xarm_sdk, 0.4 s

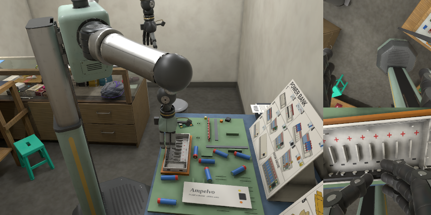R 280 -302 51, -1 0 -100, -48 -88 0, 11, tips 0 -15 145, 23 14 146, 0 14 146, -23 14 146. L 415 298 302, 0 0 -100, 0 -100 0, 126, tips 0 76 145, 23 -74 147, 0 -74 147, -23 -74 147. Base. Camera 0 -1123 735, 26 83 -50, 94 -34 -7
right.set_servo_cartesian([280.1, -301.8, 51.4, 179.8, 0.4, -28.7])
right.set_gripper_position(75)
right.move_thumb(0.0, -15.3, 144.8)
right.move_index(23.0, 13.5, 146.4)
right.move_middle(0.0, 13.6, 146.5)
right.move_ring(-23.0, 13.6, 146.4)
left.set_servo_cartesian([414.6, 298.4, 302.0, 179.9, 0.1, 0.0])
left.set_gripper_position(850)
left.move_thumb(0.0, 75.7, 144.9)
left.move_index(23.0, -74.1, 146.5)
left.move_middle(0.0, -74.1, 146.5)
left.move_ring(-23.0, -74.1, 146.5)
base.move(0.0, 0.0, 0.0)

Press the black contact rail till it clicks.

right.set_servo_cartesian([279.9, -301.4, 43.9, 180.0, 0.6, -28.7])
right.set_gripper_position(79)
right.move_thumb(0.0, -15.4, 144.7)
right.move_index(23.0, 13.0, 146.3)
right.move_middle(0.0, 14.1, 146.4)
right.move_ring(-23.0, 12.9, 146.4)
left.set_servo_cartesian([414.4, 298.3, 302.2, 180.0, 0.1, 0.0])
base.move(0.0, 0.1, 0.0)
